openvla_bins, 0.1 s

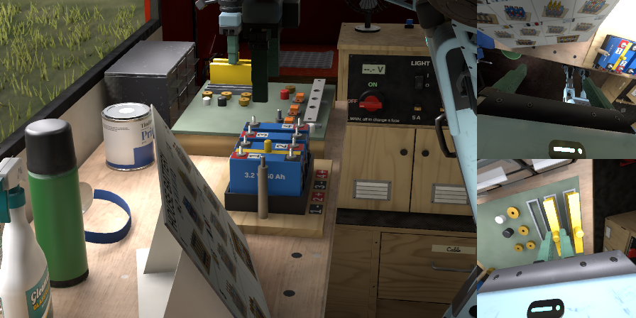R -13 -254 1979, 1 92 38, 18 -38 91, 14. L 39 -111 1102, 2 92 39, 17 -38 91, 110. Base. Camera 669, -2 -92 -39

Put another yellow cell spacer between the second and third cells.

128 128 128 128 128 128 0 128 128 128 128 128 128 255 128 128 128
